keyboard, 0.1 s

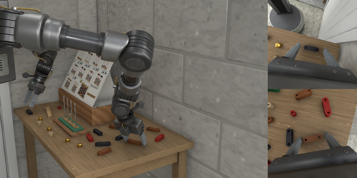R 1 571 1283, 24 88 40, 85 0 -52, 79. L -553 532 1675, -39 88 -27, -57 0 82, 79. Camera 589, 0 26 96, 100 1 0

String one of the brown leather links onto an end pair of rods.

R> x26
